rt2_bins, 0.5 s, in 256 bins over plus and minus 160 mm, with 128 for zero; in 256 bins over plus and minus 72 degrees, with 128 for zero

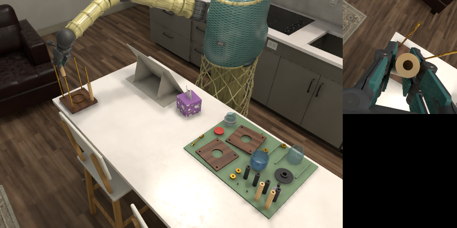R 898 -673 358, -10 -54 -83, -99 10 6, 19. Base. Camera 1836 508 1250, -65 -34 -67, -47 88 1

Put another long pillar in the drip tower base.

0 129 129 118 128 128 128 255 128 128 128
